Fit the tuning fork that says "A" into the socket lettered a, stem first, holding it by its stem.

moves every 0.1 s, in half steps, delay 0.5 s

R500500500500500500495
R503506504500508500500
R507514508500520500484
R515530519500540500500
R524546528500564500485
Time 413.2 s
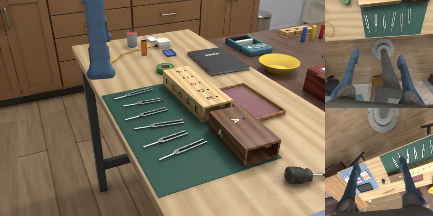C531 R474548362500600500483500599124e468500280 L456543439500600500518500402124e425498515

R530562538500584500500
R534570542500596500485e526568542
R535576545500602500500e524576546
R535576545501606498485e519578546
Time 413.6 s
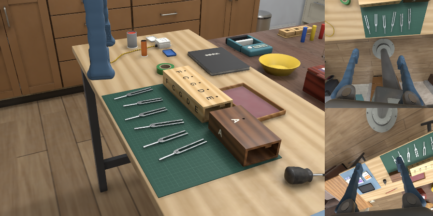C531 R474550363500600500490500600108e469501281 L456543439500600500518500402124e425498515

R534574544501606498500e515576546
R534572544501606498486e511574544
R533572541496606498500e509568552
R534572540489604499487
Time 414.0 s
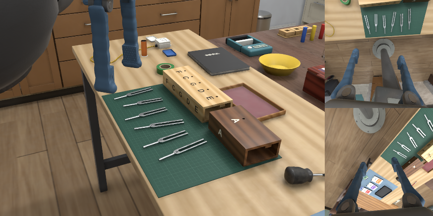C531 R479559368499600500532500595081e473509286 L456543439500600500518500402124e425498515

R532574539480602503500e513526576
R530574538472600506487e514512590
R527572534467600508500e512502599
R524568532465600507487e506508602
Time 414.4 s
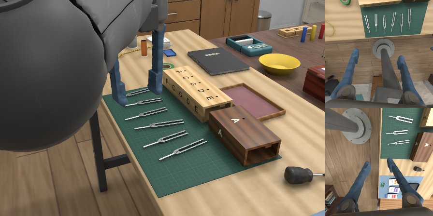C531 R486573377499600500587501550053e476523295 L456543439500600500518500402124e425498515

R521564529464600509500e500512597
R519562525464598509500e496516592
R516566522470584510500
R516574522478562509500
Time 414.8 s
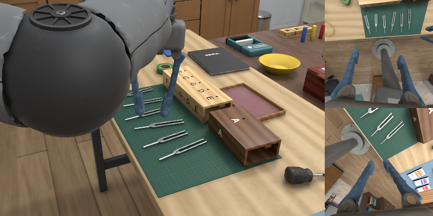C531 R491586384493599489599506489029e478529307 L456543439500600500518500402124e425498515

R511572517486542509500
R507560513492526507500
R504540506496516503500
hold
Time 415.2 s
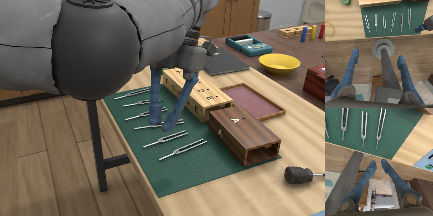C531 R495598389475594476575503434017e478531325 L456543439500600500518500402124e425498515

hold
hold
hold
R500502500
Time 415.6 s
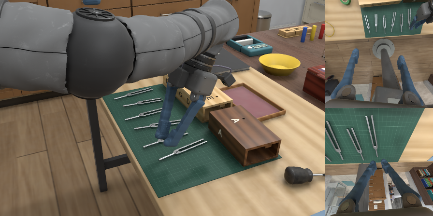C531 R497608391464590476556500417017e476537337 L456543439500600500518500402124e425498515

R501506503
R503510504
R503512504
R503512504
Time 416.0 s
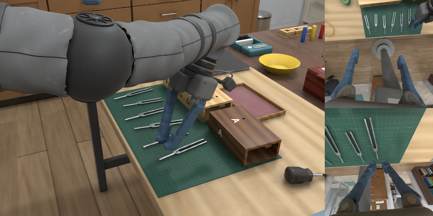C531 R497611392463590476553500415017e475539338 L456543439500600500517500402124e425498515

R503514504500502500500
R503514504
R503514504
R503514504
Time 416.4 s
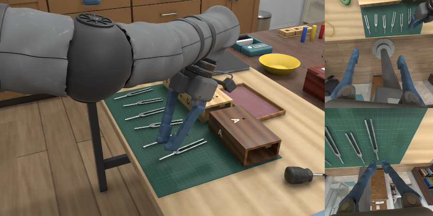C531 R497612392463590476554500416017e475539339 L456543439500600500518500402124e425498515

R503514504
R501514503
R502512501500502500500
R502512501
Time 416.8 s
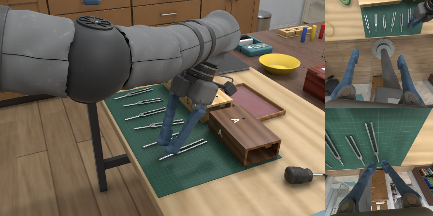C531 R497614392463590477553500415017e474540340 L456543439500600500518500402124e425498515

R502512501
R499512502
R500514500
R500514500
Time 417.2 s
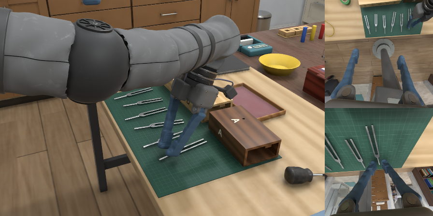C531 R498617393463590477553500415017e474542342 L456543439500600500518500402124e425498515

R500514500
R500500500
hold
hold
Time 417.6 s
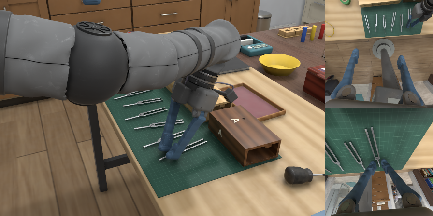C531 R498619393463590477552500415017e473543343 L456543439500600500517500402124e425498515

hold
hold
hold
R498500499500498500500
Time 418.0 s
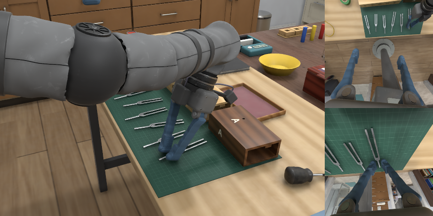C531 R498619393463590477552500415017e473543343 L456543439500600500517500402124e425498515

R498500499500498500484
hold
R498500499500498500500
hold
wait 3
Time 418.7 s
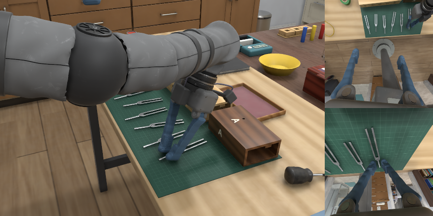C531 R498619393463590477553500415017e473543343 L456543439500600500518500402124e425498515

R500502500
R498502499
R486504493
R471504487
R455504479500502500500
R441502474
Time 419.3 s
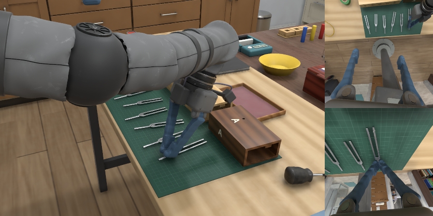C531 R498619393463590476554500416000e473543343 L456543439500600500518500402124e425498515

R434502471
R434502471500502504500
R441502474
R452502480
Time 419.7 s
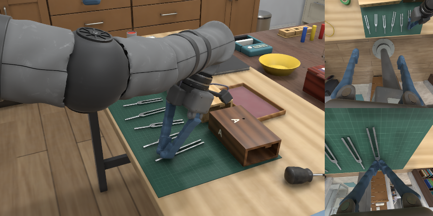C531 R495619392464590477554500416000e474543340 L456543439500600500517500402124e425498515

R471502487
R486502493500502500510
R495502497500500500506
hold
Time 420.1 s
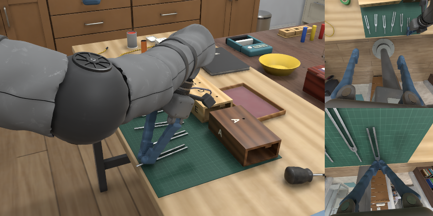C531 R484619387463590477553500415000e474547328 L456543439500600500517500402124e425498515

hold
hold
hold
hold
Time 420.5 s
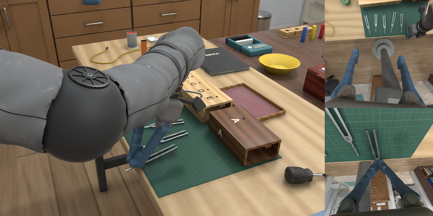C531 R480619385463590478552500415000e474548323 L456543439500600500518500402124e425498515

hold
R496500498496502507500
R493498496491502513500
R489498495488504519500
R488498494487504520500
R488504494492502516500
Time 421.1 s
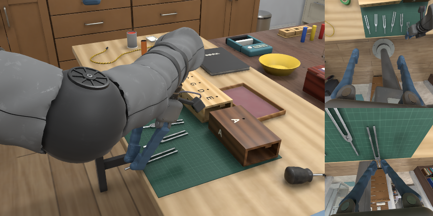C531 R479620385463590477552500415012e474548323 L456543439500600500518500402124e425498515

R491508495495500509500
R495508497498500504500
hold
hold
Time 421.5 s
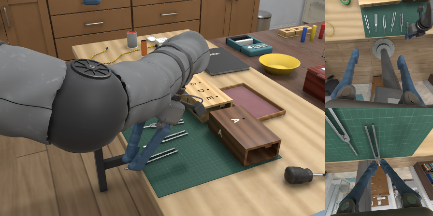C531 R478619384455585474551500414012e474548326 L456543439500600500518500402124e425498515

R500500500500500500488
hold
hold
hold
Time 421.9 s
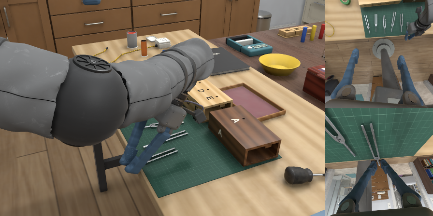C531 R477620384450582471550500414012e474548329 L456543439500600500517500402124e425498515

hold
hold
R498500499
R493500496
R486500493
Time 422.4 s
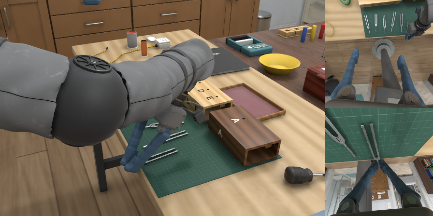C531 R477621384450582471550500414004e474548329 L456543439500600500518500402124e425498515

R483500489e497512480
R483500489
hold
R495500497500500500510
R498500499500500500506
hold
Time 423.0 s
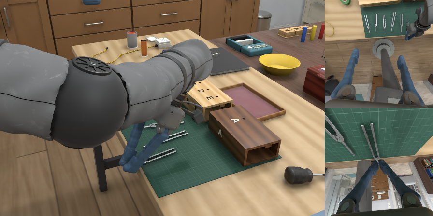C531 R475621383450582471550500414003e474548328 L456543439500600500518500402124e425498515

hold
R502500501
R507500504
R514500507
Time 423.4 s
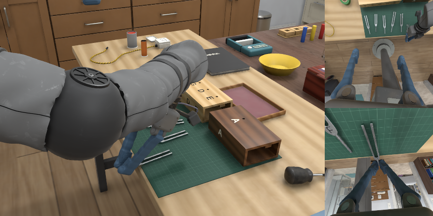C531 R473621382450582471550500414003e474550325 L456543439500600500517500402124e425498515

R520500510
R517500511
R512500508
hold
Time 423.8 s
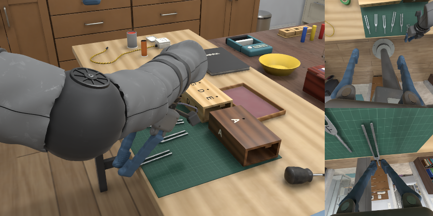C531 R473621382450582471550500414013e474550325 L456543439500600500518500402124e425498515

hold
hold
R500500500500500500488
hold
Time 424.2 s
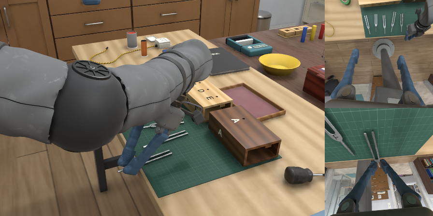C531 R476620383450582471550500414012e474549328 L456543439500600500518500402124e425498515

hold
hold
hold
hold
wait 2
